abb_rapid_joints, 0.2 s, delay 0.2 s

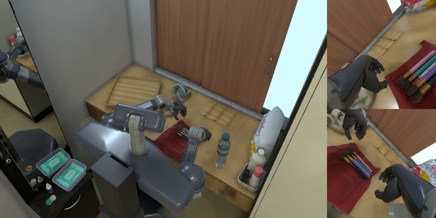R joints -44 28 23 102 -18 -90 6, 498 -26 890, 1 0 -100, 99 15 1, 33, tips 15 23 124, 21 71 125, 4 71 125, -12 72 122, -28 74 109. L joints 47 58 -77 80 50 -52 12, 618 190 857, 10 -7 -99, -94 32 -11, 29, tips 15 -25 124, 21 -69 125, 4 -70 125, -13 -70 122, -28 -72 110. Torso joints 551. Base. Camera -453 -498 2235, 55 43 -72, 60 -80 -1
T_ROB_R: MoveAbsJ [-44.5,28.1,22.9,102.1,-17.8,-89.9,5.8], vmax, fine, tool0;
T_ROB_R: g_MoveTo 33.4;
T_ROB_R: Set_thumb [15.1,22.5,123.9];
T_ROB_R: Set_index [20.8,70.9,125.1];
T_ROB_R: Set_middle [3.7,70.9,125.1];
T_ROB_R: Set_ring [-12.3,71.6,121.9];
T_ROB_R: Set_little [-27.6,74.3,109.2];
T_ROB_L: MoveAbsJ [46.9,58.3,-77.2,80.4,50.0,-52.5,12.0], vmax, fine, tool0;
T_ROB_L: g_MoveTo 29.4;
T_ROB_L: Set_thumb [15.0,-24.9,124.0];
T_ROB_L: Set_index [21.3,-69.2,125.4];
T_ROB_L: Set_middle [3.9,-69.5,125.2];
T_ROB_L: Set_ring [-12.8,-70.0,121.6];
T_ROB_L: Set_little [-27.6,-72.3,109.5];
Set_torso [551.3];
Set_base [0.0,0.0,0.0];

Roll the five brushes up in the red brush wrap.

T_ROB_R: MoveAbsJ [-42.3,33.7,22.1,90.0,-21.7,-82.2,10.2], vmax, fine, tool0;
T_ROB_R: g_MoveTo 33.5;
T_ROB_R: Set_thumb [15.2,22.2,124.0];
T_ROB_R: Set_index [20.7,71.0,125.1];
T_ROB_R: Set_ring [-12.4,71.6,121.9];
T_ROB_R: Set_little [-27.6,74.1,109.2];
T_ROB_L: MoveAbsJ [42.5,60.8,-77.0,77.0,49.8,-56.7,14.4], vmax, fine, tool0;
T_ROB_L: g_MoveTo 30.3;
T_ROB_L: Set_thumb [15.0,-24.1,124.1];
T_ROB_L: Set_index [21.3,-69.6,125.4];
T_ROB_L: Set_middle [4.2,-70.0,125.0];
T_ROB_L: Set_ring [-12.8,-70.0,121.7];
T_ROB_L: Set_little [-27.6,-72.1,109.5];
